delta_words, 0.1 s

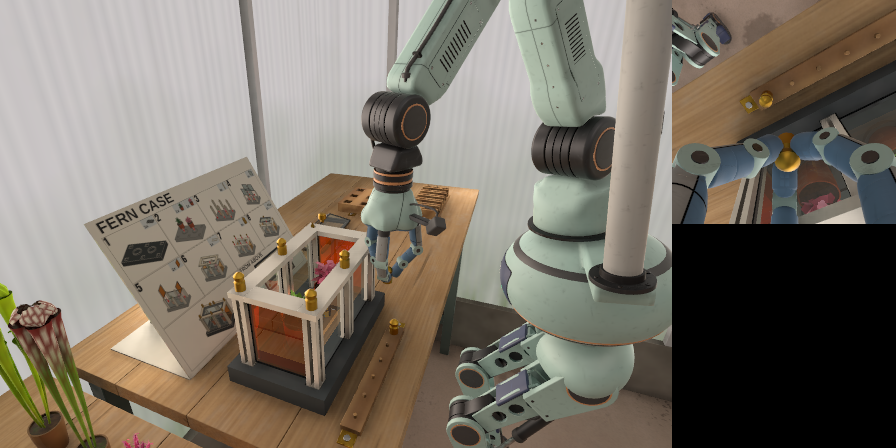R 82 347 561, 0 100 0, -99 0 -11, 8, tips 0 -10 144, 11 7 145, -11 7 145. Base. Camera 504, -1 42 91, 100 2 0

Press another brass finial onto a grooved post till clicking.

R left 21 up 40 away 23 cw 2 open 38t500534470i459476454m540477454
